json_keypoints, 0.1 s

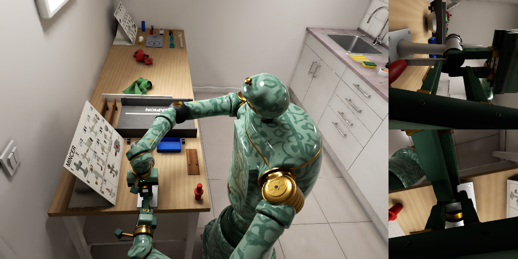R 514 67 942, -7 1 -100, 100 2 -7, 24. L 513 96 939, 2 -100 0, -18 0 98, 37. Base. Camera 439 691 1811, -11 -75 -65, -99 7 8
{"right": {"points": [521.7, 66.3, 1061.4, 491.8, 66.7, 943.1, 535.5, 67.5, 940.2]}, "left": {"points": [511.5, 216.3, 939.5, 508.1, 96.2, 967.3, 518.5, 96.4, 911.4]}, "base": [0.0, 0.0, 0.000]}

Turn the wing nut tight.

{"right": {"points": [521.3, 66.4, 1061.1, 502.9, 66.8, 942.1, 522.9, 67.2, 940.7]}, "left": {"points": [513.1, 216.5, 939.8, 499.6, 96.2, 957.2, 528.8, 96.8, 920.5]}, "base": [0.0, 0.1, 0.000]}
